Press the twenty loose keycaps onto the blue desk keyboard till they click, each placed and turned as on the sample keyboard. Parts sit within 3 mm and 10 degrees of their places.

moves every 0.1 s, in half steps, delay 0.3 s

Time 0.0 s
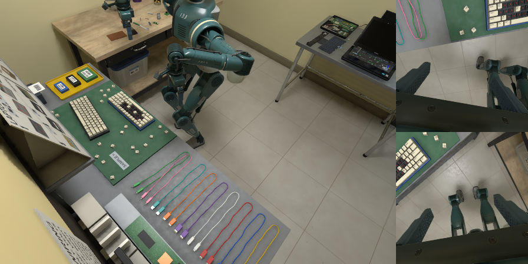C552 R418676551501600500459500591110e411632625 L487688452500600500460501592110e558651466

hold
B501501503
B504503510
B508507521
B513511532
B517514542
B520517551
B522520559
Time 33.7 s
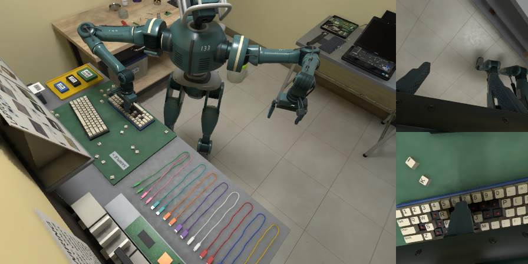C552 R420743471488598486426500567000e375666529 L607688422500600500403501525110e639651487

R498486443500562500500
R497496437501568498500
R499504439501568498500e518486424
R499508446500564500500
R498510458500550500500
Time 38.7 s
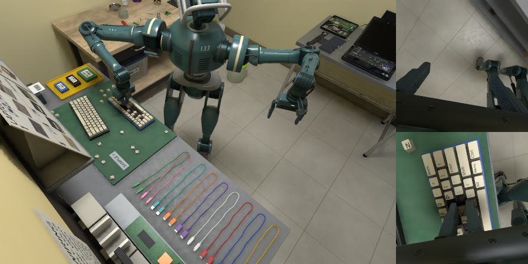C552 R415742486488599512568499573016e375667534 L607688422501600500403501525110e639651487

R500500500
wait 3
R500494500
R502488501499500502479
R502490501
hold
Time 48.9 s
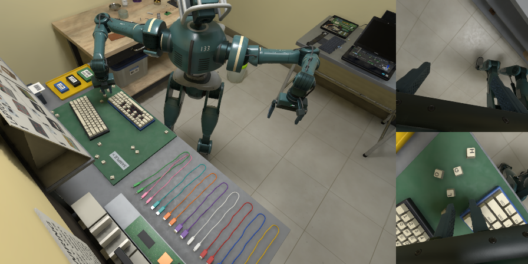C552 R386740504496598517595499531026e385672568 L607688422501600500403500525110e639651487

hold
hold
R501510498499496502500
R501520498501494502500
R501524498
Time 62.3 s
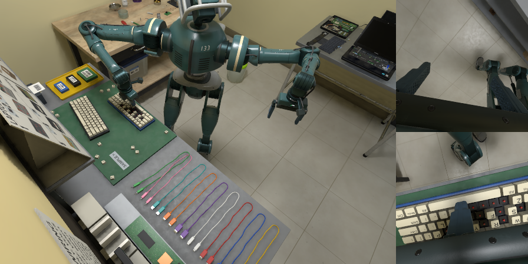C552 R427743484513598513573499432000e375666533 L607688422500600500403500525110e639651487

R485480473500500500526
R470472444498502501500
R462474422500504500500
R452484401501506498500e504478435
R444490390500506500500
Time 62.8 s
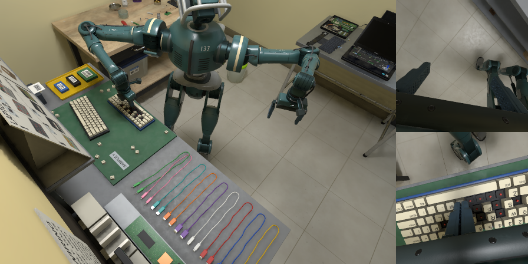C552 R426741482512598513573500432001e375666532 L607688422501600500403501525110e639652487

R443494386500508500500
R443500386500508500500
R443506386500506500500
R443510388499506502500e529500413
R447514395498506501500e533506414
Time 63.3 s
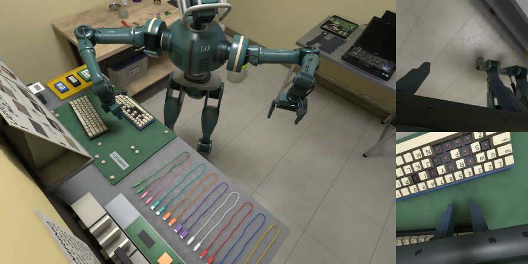C552 R413737457513598513570500428026e377662516 L607688422501600500403501525110e639652487

R450518405498506501500e537512423
R462524429
R476526454500504500500
R488518478
hold
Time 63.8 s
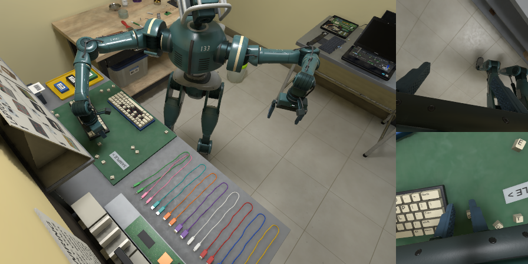C552 R398740426514598512565500424026e385663493 L607688422501600500403501525110e639651487

hold
hold
R500510500499500502500
R500522500499498502500
R500528500499498502500
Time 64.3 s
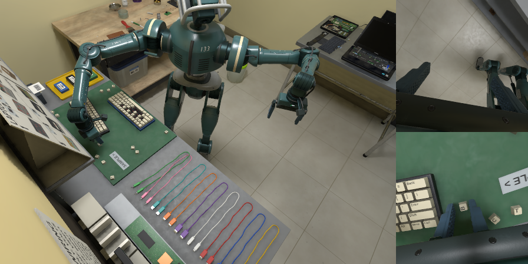C552 R396743422515598512564500423026e388666487 L607688422501600500403501525110e639652487

R500524500
R500516500
R500510500
hold
hold
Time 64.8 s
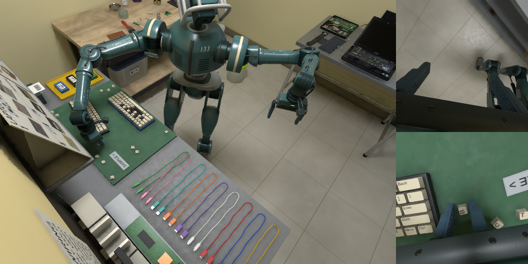C552 R396749422513598511565500424026e389668486 L607688422501600500403501525110e639652487

R500500500500500500487
hold
hold
hold
R500500500500500500496
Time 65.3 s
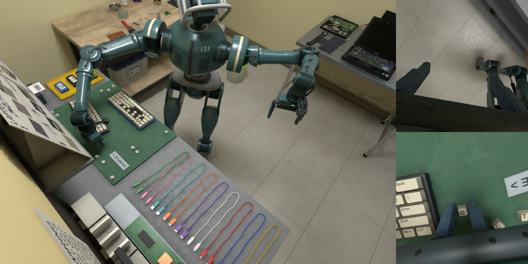C552 R396749422513598511565500424020e389669486 L607688422501600500403501525110e639652487

hold
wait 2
R502484507500496500500
R510466517500488500500
R521454542500464500500
R535452566500440500500
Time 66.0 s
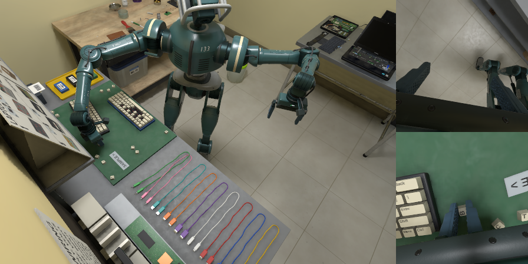C552 R396749422513598511565500424015e389669486 L607688422501600500403501525110e639652487

R547458590500424500500
R556468603502416499500
R560478611502410499500e475484564
R561486613502408499500e481486557
R563494614502410499500
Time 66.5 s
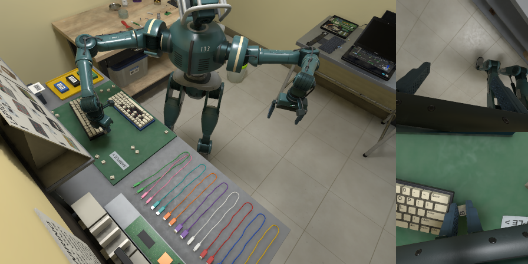C552 R404738438507599515592500461015e383662497 L607688422501600500403501525110e639652487

R561500613502412501500
R556506608502416501500
R551510596502422499500
R540518572502440499500
R526520547502458499500
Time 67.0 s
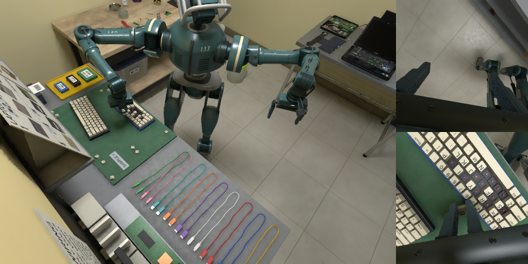C552 R419735464494599516594500533015e377660513 L607688422501600500403501525110e639652487

R514514523502478501500
R504506507500492500500
hold
hold
R500508500
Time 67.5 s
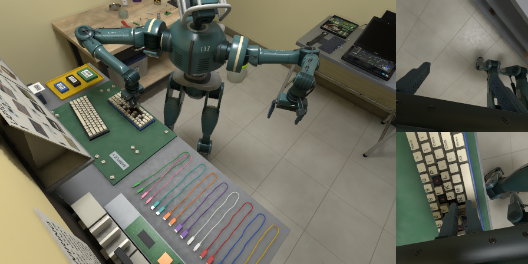C552 R428739481487598513568499574015e376663517 L607688422501600500403501525110e639652487

R498516499
R498518499
R500512500
hold
R500502500500500500510
